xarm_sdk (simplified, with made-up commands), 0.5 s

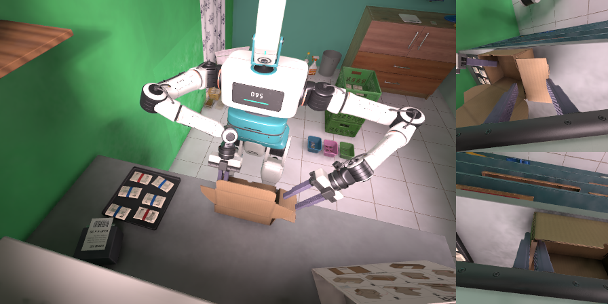R 421 -54 31, 45 3 -89, -7 100 -1, 9. L 410 231 97, 24 -64 -73, 1 76 -65, 64. Base. Camera 906 124 878, -63 -20 -75, -32 95 2
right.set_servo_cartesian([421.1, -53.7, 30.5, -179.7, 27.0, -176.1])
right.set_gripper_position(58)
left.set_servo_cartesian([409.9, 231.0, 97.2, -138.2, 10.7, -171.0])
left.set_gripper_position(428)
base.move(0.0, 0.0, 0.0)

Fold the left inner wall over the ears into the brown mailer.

right.set_servo_cartesian([421.1, -52.5, 30.5, -179.9, 27.0, -176.2])
right.set_gripper_position(41)
left.set_servo_cartesian([411.7, 167.3, 85.7, -139.2, 12.6, -170.4])
left.set_gripper_position(427)
